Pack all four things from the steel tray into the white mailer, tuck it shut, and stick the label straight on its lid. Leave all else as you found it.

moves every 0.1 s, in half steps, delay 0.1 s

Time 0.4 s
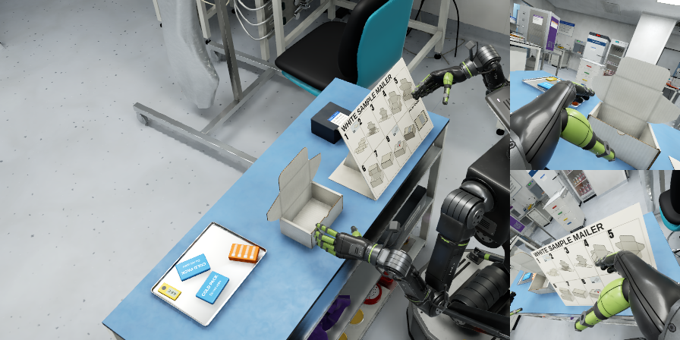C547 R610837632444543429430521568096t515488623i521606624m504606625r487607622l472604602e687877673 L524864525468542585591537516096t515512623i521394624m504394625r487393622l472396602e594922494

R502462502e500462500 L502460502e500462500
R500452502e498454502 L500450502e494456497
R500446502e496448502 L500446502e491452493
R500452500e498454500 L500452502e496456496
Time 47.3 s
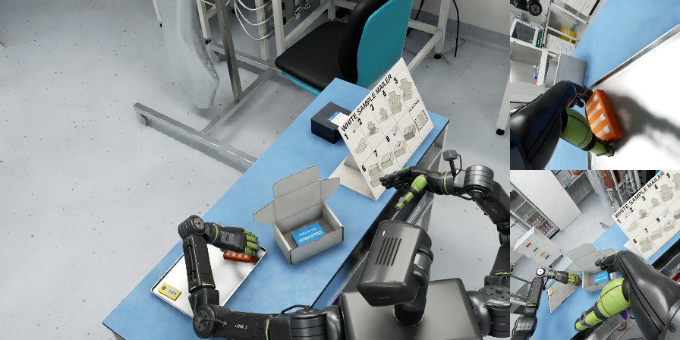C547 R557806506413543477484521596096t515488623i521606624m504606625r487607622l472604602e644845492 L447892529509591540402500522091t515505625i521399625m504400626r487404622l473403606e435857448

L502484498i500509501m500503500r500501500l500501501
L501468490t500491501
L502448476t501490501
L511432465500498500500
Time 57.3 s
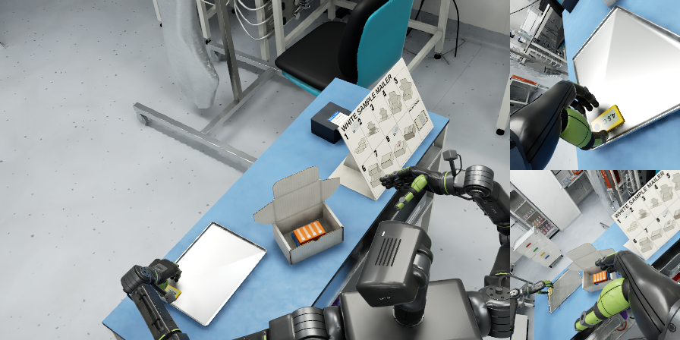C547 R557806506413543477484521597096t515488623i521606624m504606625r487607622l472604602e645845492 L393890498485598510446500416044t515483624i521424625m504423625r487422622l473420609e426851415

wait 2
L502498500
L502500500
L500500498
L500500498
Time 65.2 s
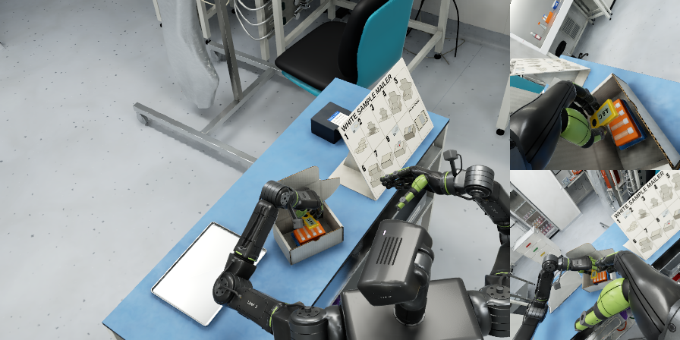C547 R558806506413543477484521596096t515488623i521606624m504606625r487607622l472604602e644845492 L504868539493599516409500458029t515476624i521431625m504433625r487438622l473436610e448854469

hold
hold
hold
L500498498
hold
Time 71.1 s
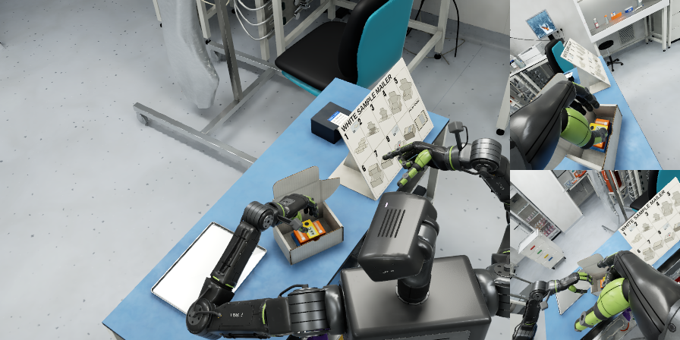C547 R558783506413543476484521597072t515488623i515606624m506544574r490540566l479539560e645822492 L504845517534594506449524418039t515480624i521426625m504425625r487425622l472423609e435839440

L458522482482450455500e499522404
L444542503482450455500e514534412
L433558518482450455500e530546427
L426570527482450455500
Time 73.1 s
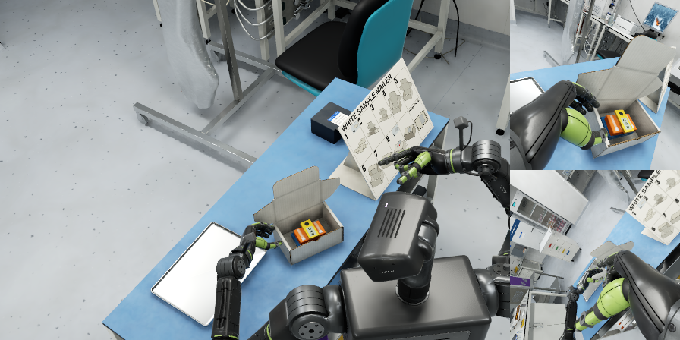C547 R555780502408516465474541587072t515488623i515606624m506544574r490540566l479539560e646826490 L477866521577553535541500409040t515480624i521425625m504425625r487425622l472423609e446856407

R504472478434492544500e516532473
R511466483426490547500e515536471
R519462490416488550500e513538467
R528460500406486552500e515540463
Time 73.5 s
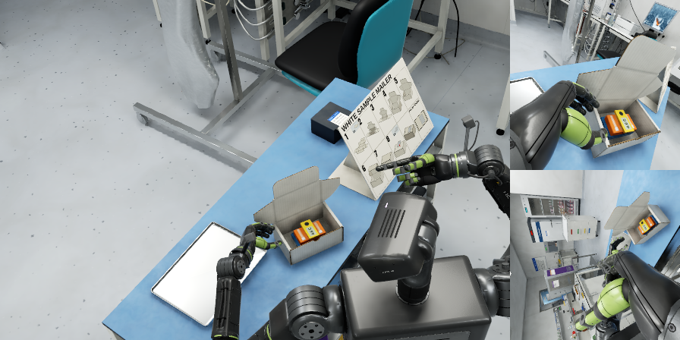C547 R556771498413466465452568555072t515488623i515606624m506544574r490540566l479539560e649833485 L477866521577553535541500409040t515480624i521425625m504425625r487425622l472423609e446856407

R539458511398482555500e518540458
R548464524391478556500e518538454
R558472541385476558500e520536450
R567482554379474561500e519536448
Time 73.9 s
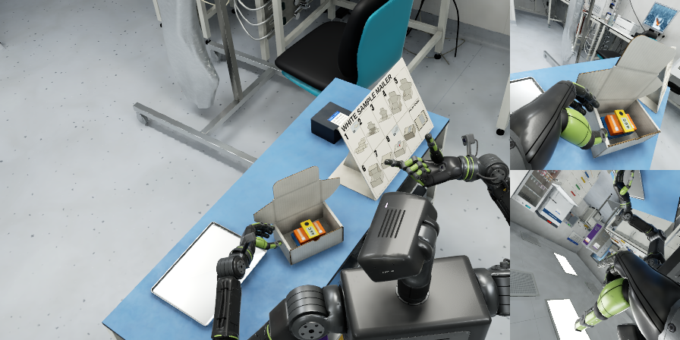C547 R564762502435424496424565500072t515488623i515606624m506544574r490540566l479539560e653841476 L477866521577553535541500409040t515480624i521425625m504425625r487425622l472423609e446856407

R574498566377470563500e517534446
R579516575375468567500e517530444
R582538583378468571500e519526442
R582558583380468577500e517524442
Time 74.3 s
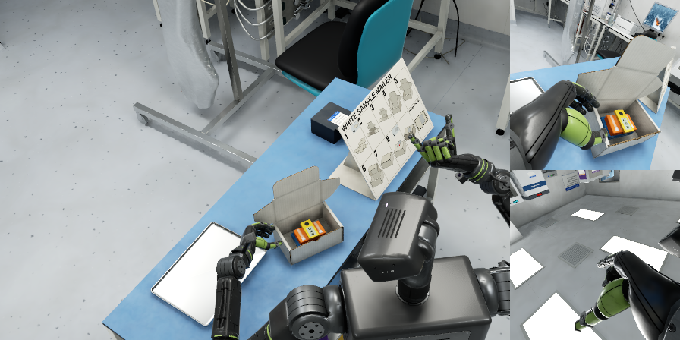C547 R583763522468433568416486447072t515488623i515606624m506544574r490540566l479539560e658847464 L477866521577553535541500409040t515480624i521425625m504425625r487425622l472423609e446856407

R579578579383470579500e517518442
R573594572387474580500e517514442
R570608562391480584500e515510444
R563620551397486583500e515506446 L500498498
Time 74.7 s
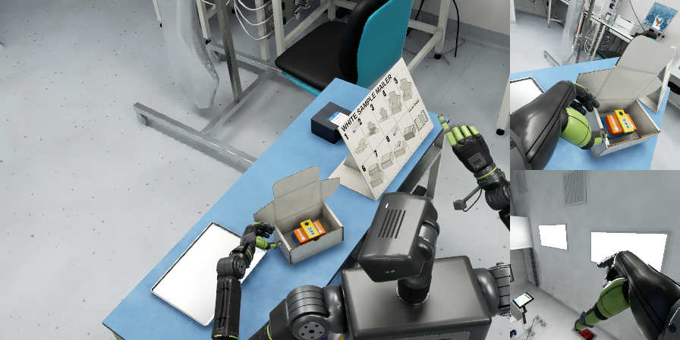C547 R599784540472493596459411482072t515488623i515606624m506544574r490540566l479539560e662851452 L477866521577553535541500409040t515480624i521425625m504425625r487425622l472423609e445856407

R559626537403492583500e516502450
R552628523411498580500e516498452
R547628510416506576500e514496457
R540620496424510569500e513494461
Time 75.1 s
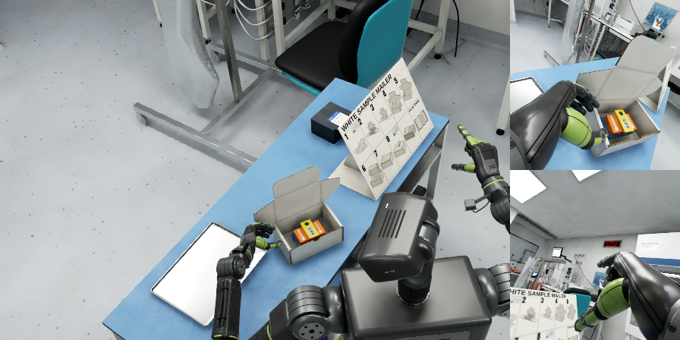C547 R611814547457538582516414548072t515488623i515606624m506544574r490540566l479539560e666851441 L477866521577553535541500409040t515480624i521425625m504425625r487425622l472423609e445856407

R535612487429514561500e513492467
R530602481436516552500e511492471
R524590476446518545500e510492475
R520578474453518538500e510490479
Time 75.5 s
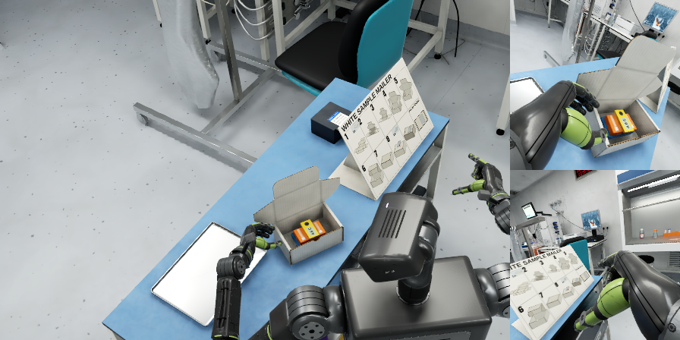C547 R618839543444553563551462577072t515488623i515606624m506544574r490540566l479539560e668850433 L477866521577553535541500409040t515480624i521425625m504425625r487425622l472423609e446856407

R516562475460516530500e511490483
R512548479470512521500e507492487
R509534483479508514500e505496492
R505520490487506509500e504498496
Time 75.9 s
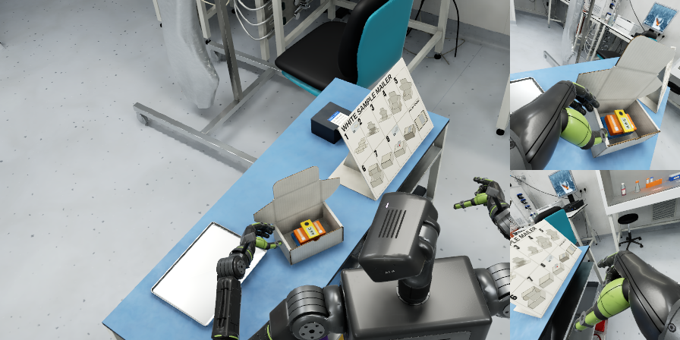C547 R621852537439557555564495576072t515488623i515606624m506544574r490540566l479539560e670848429 L477866521577553535541500409040t515480624i521425625m504425625r487425622l472423609e446856407

hold
hold
R500498500
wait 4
R500496498
hold
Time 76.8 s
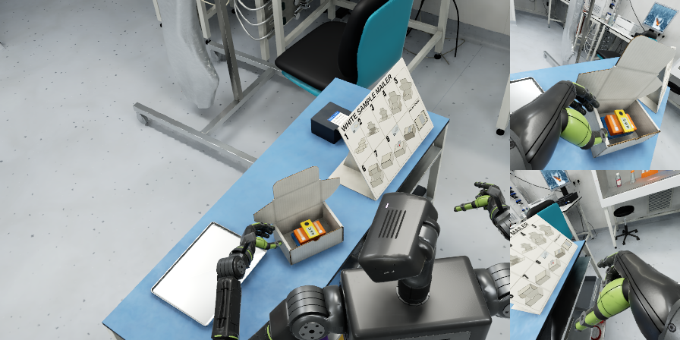C547 R621853537438557554566500575072t515488623i515606624m506544574r490540566l479539560e671848428 L477866521577553535541500409040t515480624i521425625m504425625r487425622l472423609e445856407

hold
hold
R474490500501494494500t500509502i500491502
R442482503503488486500t500512502i500489502
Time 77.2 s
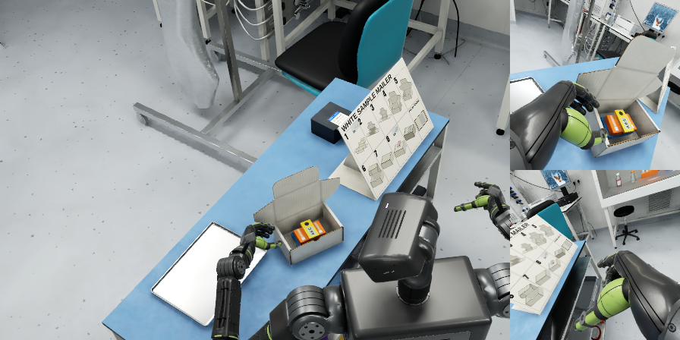C547 R621853536438557554566500575072t515488623i515606624m506544574r490540566l479539560e671848428 L477866521577553535541500409040t515480624i521425625m504425625r487425622l472423609e445856407

R414476508506484479500t500513501i500486501
R398470509506480475500t500510500i500489500
R390466508506478473500t500509499i500490499
R390466506508478473500t500509500i500490500
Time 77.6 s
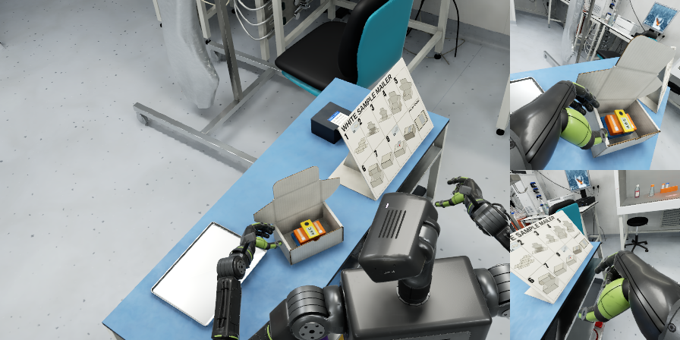C547 R604849538441564549556489582049t515503625i515589626m506544574r490540566l479539560e666851441 L477866521577553535541500409040t515480624i521425625m504425625r487425622l472423609e445856407

R390468506508478473500t500510500i500488500
R390466508508478473500t500511500i500495500
R390466508506478473500i500495500e428492597
R390468508506478473500t500505499i500491499m500500499r500500499l500501499
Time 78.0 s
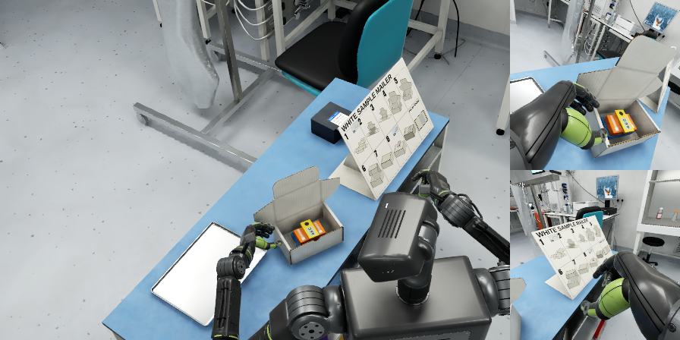C547 R580842539447573544538474589030t515515625i515576625m506544574r490540566l479539560e652855461 L477866521577553535541500409040t515480624i521425625m504425625r487425622l472423609e445856407

R390466506508476473500t500501500i500498500m500499500r500499500
R390466506508476475500t501508499i501492499m500500499r500500499
R390466506506478475500t500499500i500503500m500500501r500500501l501500500
R390466506506478473500e414454570
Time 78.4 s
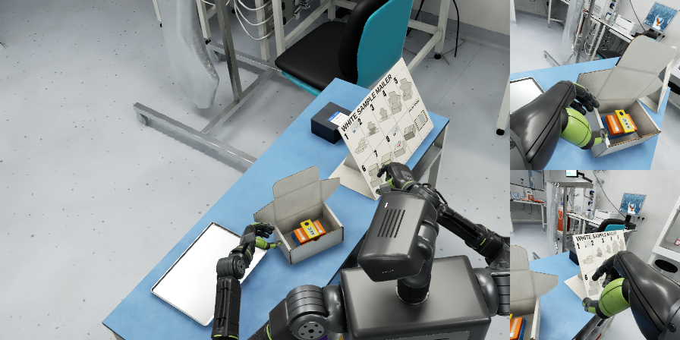C547 R556835541456580540516464592021t515521624i516571625m506543574r490540566l478539559e634850480 L477866521577553535541500409040t515480624i521425625m504425625r487425622l472423609e446856407

R392466506508478473500t499496500e417448562
R392466506508478475500e414446550
R390466504508478475500r500500499e411444542
R390464504508476475500
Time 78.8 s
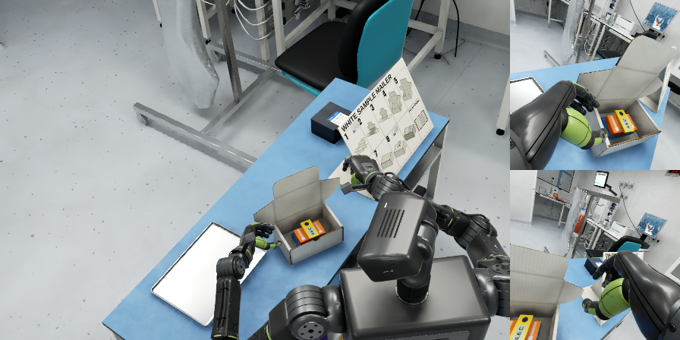C547 R529828542468587537490458590025t515519624i516574625m506544575r490540567l479539559e615840493 L477866521577553535541500409040t515480624i521425625m504425625r487425622l472423609e445856407

R392466506506476475500
R394466503506478477500e424410527
R412470502506482481500e446400525
R438476503505488486500e463416515
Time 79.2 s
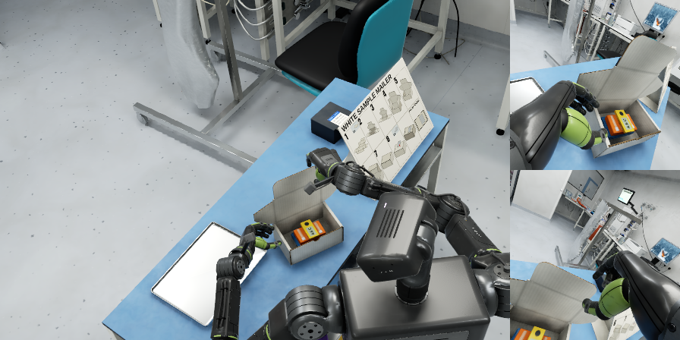C547 R506821543479590538467457584025t515519624i515574625m506544575r490540566l479539559e596824500 L477866521577553535541500409040t515480624i521425625m504425625r487425622l472423609e445856407

R470488503501492494500e478456506
R494494499e492488501
R504498498
hold
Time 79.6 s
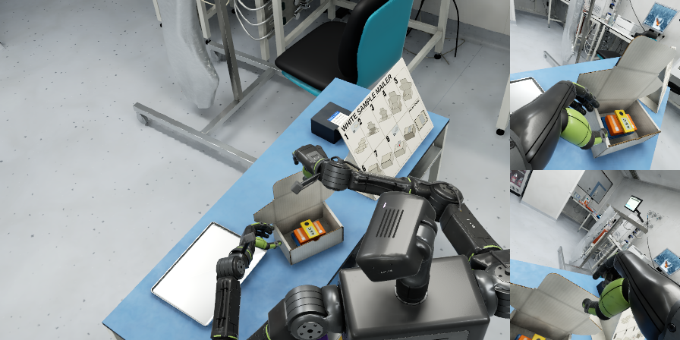C547 R500819544482591538461458582025t515519624i515574625m506544575r490540566l479539559e591813502 L477866521577553535541500409040t515480624i521425625m504425625r487425622l472423609e446856407

hold
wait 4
Lt500501500i500499500m500501500
Lt500508502i499491502m500509496r501505498l500502500
Lt500519501i497480501m500524479r501520487l503515497
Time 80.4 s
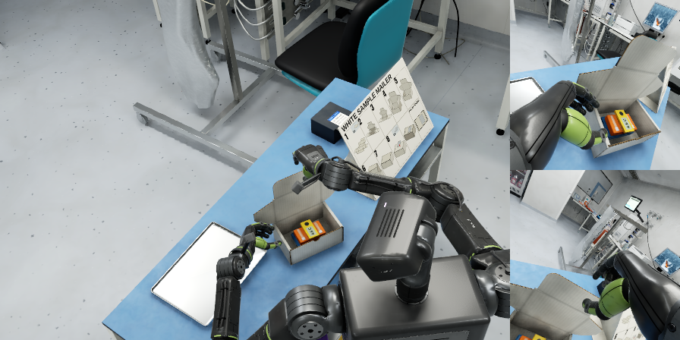C547 R500820544482591538461458582025t515519624i515574625m506544575r490540566l479539559e591813502 L477866521577553535541500409040t515481624i521425625m504425625r487425622l472423609e446856407

Lt500524499i495477499m501529460r502531468l505531483
R504496498 Lt500523497i495480496m502519461r502526454l506534462
Lm501506478r502513464l504519458
Lm500502491r501503483l501506474
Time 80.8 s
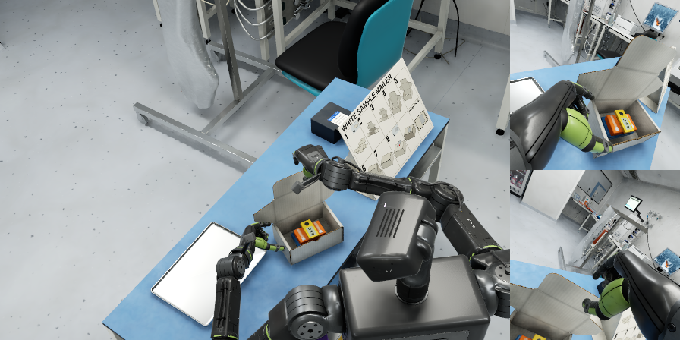C547 R500820544482591538461458582025t515519624i515574625m506544575r490540566l479539559e592813502 L477866521577553535541500409058t515502625i517402626m505455592r489454597l476450597e446856407

Li500498500m500500495l500500491
Lm500499495r500499495l500500496
hold
Lt500496501i500503501
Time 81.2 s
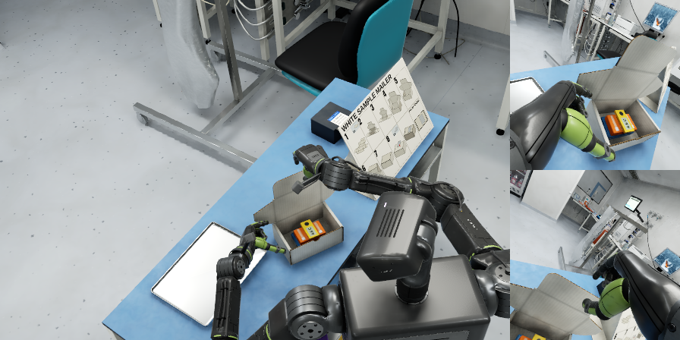C547 R500819544482591538461458582025t515519624i515574625m506544575r490540566l479539559e592813502 L477866521577553535541500409072t515512623i515394623m506457575r490461569l479461562e446856407

R500506500e498498500 L506500501t500483502i500512502
R499514506e500494502 L512504505t500484501
R495524512e502492502 L521508508t500488500i500514500
R493530517e500488502 L525510510t500490500i500511500
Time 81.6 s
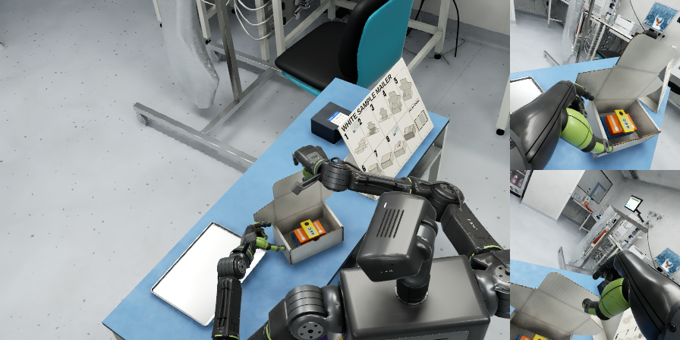C547 R499821545482591538461458582025t515519624i515574625m506544575r490540566l479539559e592813502 L478866522577553535541500409053t515498625i515405626m506456574r490460566l479461560e446856408

R493532517e498486502 L523512508t500486500i500511500
R495530514e498486502 L516514505t500488500i500512500
R495528512e498484502 L510514501t500499500i500502500
R497524510e496482502 L504514500t501490499i501511499m500500499r500500498l500499498
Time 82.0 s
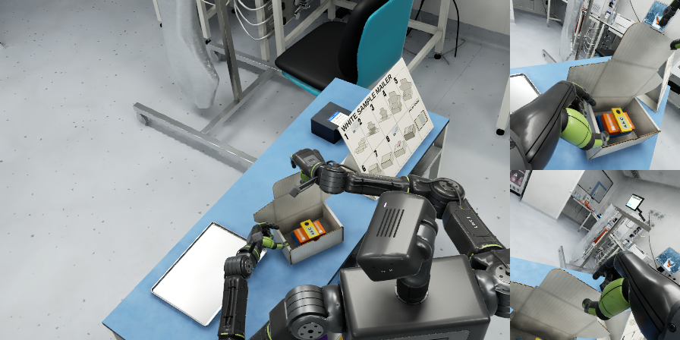C547 R497829549482591538461458582025t515519624i515574625m506544575r490540566l479539559e592810503 L482870524577553534541500409031t515484625i515420626m506456574r490460566l479461560e449859410

R499520508e498484502 L502512498t500498500i500504500m500500501r499500500l500500499
R501514506e498484502 L502508498t500501500i500501500m500500501r500500501
R500508502 L502504498t499502500i499499500r500500501l500500501
hold
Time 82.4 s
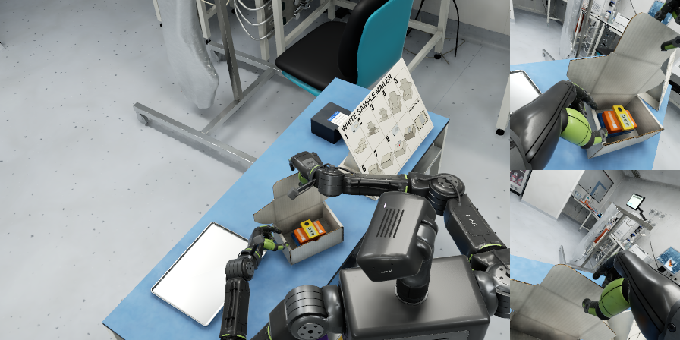C547 R496834551482591538460458582025t515519624i515574625m506544575r490540566l479539559e593806503 L482873524577553535541500409025t515481624i516425625m506456574r490460566l478461559e450860410

Lt500499500
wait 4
L504496498
hold
hold
Rt500502500i499499500 L504504498
Rt500504500i499496500 L504508498
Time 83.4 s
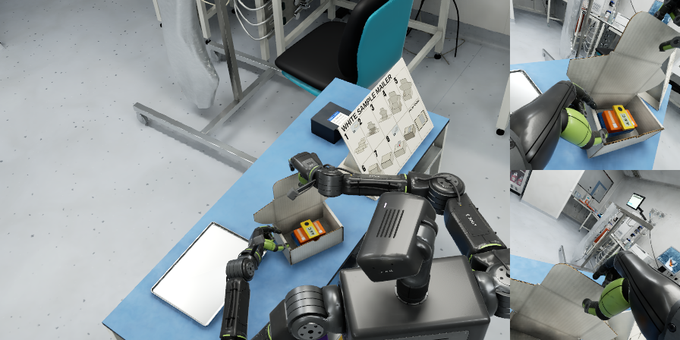C547 R496834551482591538461458582025t515519624i515574625m506544575r490540566l479539559e592806503 L483873524577553535541500409025t515481624i515425625m506456574r490460566l478461560e450860410

Rt500504500i500496500 L502510500
R504498498502500502500t500504500i500496500 L502512498
R507502491510502505500t500503500i500496500 Lt498499500
R511506485521502508500t500503500i500496500 Lt498496500i500502500m500500499
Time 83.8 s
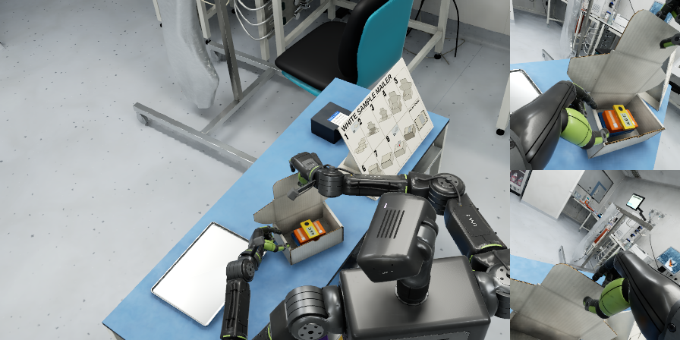C547 R496834551481590538461457581019t515523624i515570625m506544575r490540566l479539559e593806503 L483874524577553535541501409025t517481625i516426625m506456574r490460566l478461560e450860410

R514510477531500513500t500503500i500496500 Lt498492499i500507499m500500497r500500497l501500498
R516514473538500517500t500503500i500496500 L504510498t498490498i500509499
R515518471542500518500t500503500i500496500e526546494 Lt497493499i499508499m500500497r500500497l501500497
R515522471542502518500t500499500i500499500 Lt497499500i499504500m500500497r500500497
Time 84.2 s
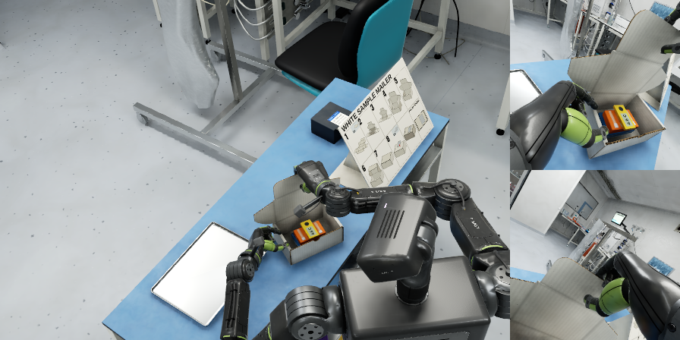C547 R498836547473578556466438571013t515527624i515566625m506544575r490540566l479539559e598814503 L482874524577553536541501409019t518476624i517428625m506456572r490460564l479461558e450860410

R515526471542502520500t500504499i501495498m500500499 Lt498502500i499501500m500500497r500500497l500500498
R516532473542500520500t501513497i502486496m500500497r500500497l500500498 Lt498504500i499500500m500500497r500499498l500499498
R514538475542500518500t502522493i503479492e500554480 Li499499500m500500499l500499499
R512550481538500517500t502519493i503479492m500500497r500500497l500500497e490552479 Lt498504501m500500501r500499501l500500501
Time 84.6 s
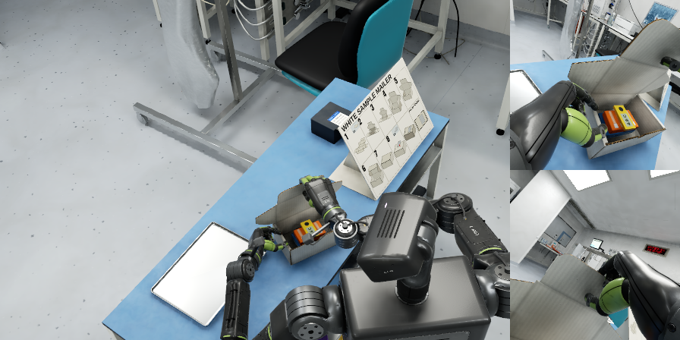C547 R501839542463552577478415547006t515532623i516562624m506544573r490540565l479539559e601825500 L482874524577552536541502409016t518474623i517429625m506456568r490460561l479460555e450860410

R509564489533500515500t501512495i503481493m500500497r500500497e482552476 Lt498504501i499499500m500500503r500500502
R504568498529500513500m500500497r500500497l501501498 Lr500500502l500501502
R502556504523500508500t500505499i504478491m500500497r500500497l501501498 Lm500500502r500500502
R502538504514500505500t501509497i504480492r500500497l500501498e484534477 Lt497503500m500500502l501500501
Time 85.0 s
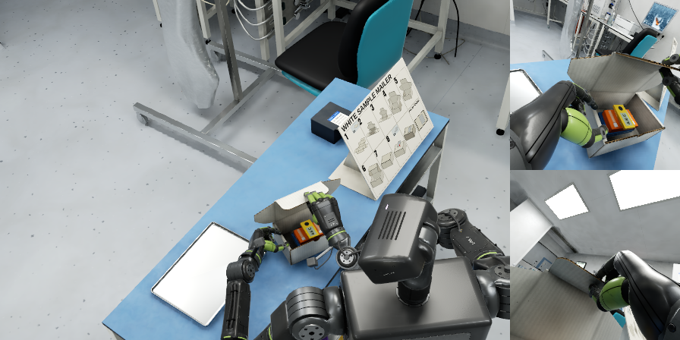C547 R502847538458525587490403522000t517545619i516558624m507544568r490540561l479540556e598835495 L483874524577552536541501409019t518476624i517428625m506456570r490459562l478461556e450860410

R502520504506500503500t501511495i503482492m500500497l500500498 Ll501500501
R500510500t500513494m500500497r500501498l500500498 Lr500500501
Rm500501498l500501498 Ll500500501
Rt501514494i503483493r499501499 Li498498500m500500501
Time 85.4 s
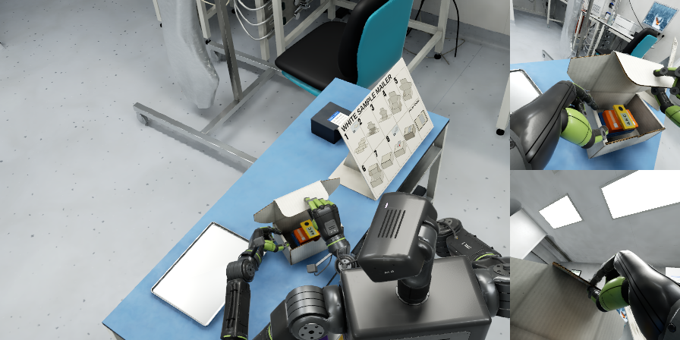C547 R502851538457516589493401515000t518542621i517557624m507544565r490540558l479540553e596840492 L483874524577553535541501409020t518477624i517428625m506456572r490459564l479461558e450860409

Rm500501499r499501499l500501499 L502498500500500500500
hold
hold
Rr500501499
L502498500500500500500
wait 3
R502502502498502498500t502513494i503483493r500501500 L502500498
R502496504t501507497i501492497 L504504498498500502500t499502500r500500501
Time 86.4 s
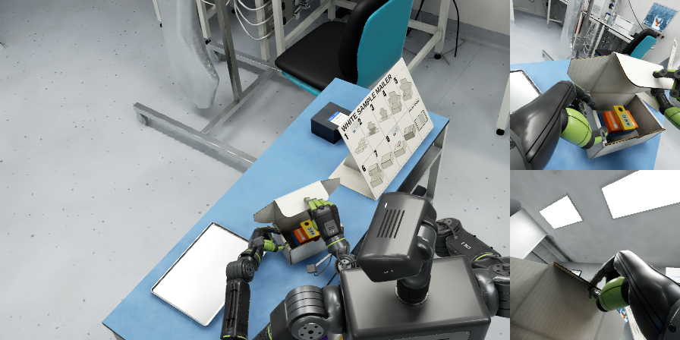C547 R502852538457516589493401515000t516542621i516557624m507545563r490542556l478542551e597840492 L482873524578552536541501409022t516478624i515427625m506456573r490459564l479461558e450860410

R503488506494502497500t500499500i500501500r500499500 L504510498496502502500t499503500i500498500m500500501l500500501
R501472508485502493500t500498500i500502500r500499500 Lt498504500i499497500
R499458508479500490500t500495500i500504500 Lt498504500i499496500r500501501
R506450495477500490500t499485502i499512501m500499503r500499502l500499502 L504506496t497505501
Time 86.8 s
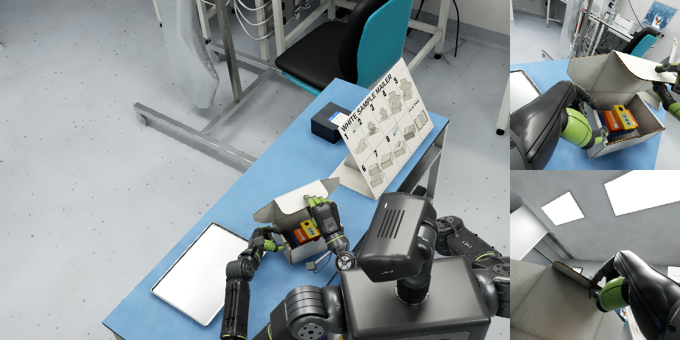C547 R502849539458522588491402520000t517541621i516559624m507545562r490542556l478542551e598838494 L482874524577553535541501409022t517479624i516427625m506456574r490459565l479461559e450860410

R514448477477500490500t499482503i499516501m500499504r500499504l501498503e528468520 L504502496i498495501
R533452463478498496500t499485502m500498507l501498506e542474516 L504490496t496505501i498494501
R555456461476496506500i500505500m500499507r500499506e559484509 L499478494t496505500
R580462493461494517500t500496501i500499500m499500506l500500503e587482504 L484466483t497503500
